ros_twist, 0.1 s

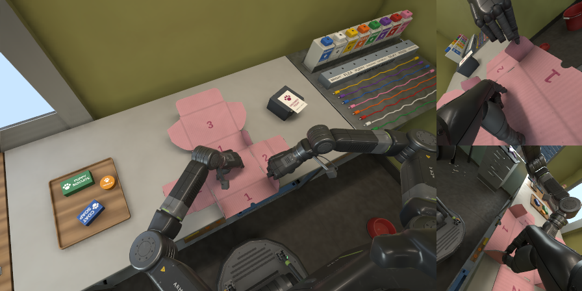R 372 -121 78, 7 0 -100, 3 100 1, 0, tips 16 38 124, 17 49 125, 7 44 72, -10 40 64, -21 39 58. L 485 2 13, 0 1 -100, 0 100 1, 69, tips 15 10 122, 14 -105 124, 6 -44 75, -10 -40 66, -21 -39 60. Base. Camera 204 241 859, 42 -26 -87, -46 -89 4

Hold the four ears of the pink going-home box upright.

right_twist: {linear: {x: 0.098, y: -0.001, z: 0.015}, angular: {x: -0.01, y: 0.25, z: 0.00}}
right_gripper: {position: 0.000}
right_thumb: {thumb_x: -0.004, thumb_y: 0.012, thumb_z: -0.008}
right_index: {index_x: 0.000, index_y: 0.000, index_z: 0.000}
right_middle: {middle_x: 0.000, middle_y: 0.000, middle_z: -0.012}
right_ring: {ring_x: 0.000, ring_y: 0.000, ring_z: -0.012}
right_little: {little_x: 0.005, little_y: 0.000, little_z: -0.012}
left_twist: {linear: {x: 0.000, y: 0.000, z: 0.000}, angular: {x: 0.00, y: 0.00, z: 0.00}}
left_gripper: {position: 0.054}
left_thumb: {thumb_x: 0.000, thumb_y: 0.000, thumb_z: 0.000}
left_index: {index_x: 0.009, index_y: -0.011, index_z: -0.002}
left_middle: {middle_x: 0.000, middle_y: 0.000, middle_z: 0.000}
left_ring: {ring_x: 0.000, ring_y: 0.000, ring_z: 0.000}
left_little: {little_x: 0.000, little_y: 0.000, little_z: 0.000}
cmd_vel: {linear: {x: 0.000, y: 0.000}, angular: {z: 0.00}}
